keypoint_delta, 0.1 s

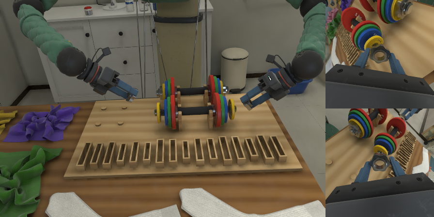R -142 453 814, 75 65 11, 55 -52 -65, 55. L 257 512 815, -75 65 13, 63 63 45, 55. Camera 613, -4 54 84, 100 7 0

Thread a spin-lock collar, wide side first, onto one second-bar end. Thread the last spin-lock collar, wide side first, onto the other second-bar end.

R513524507540462490508472503 L506517501460463495493472502
